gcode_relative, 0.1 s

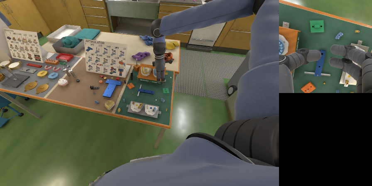R 644 -389 163, -18 -9 -98, -90 41 13, 18, tips 0 -21 159, 15 19 160, -15 19 160. Base. Head -20 52. Camera 127 -33 778, 58 -21 -79, -34 -94 0

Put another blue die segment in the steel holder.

G91 G1 X14.9 Y-8.7 Z-0.5 A0.0 B0.0 C-9.1 S17.1
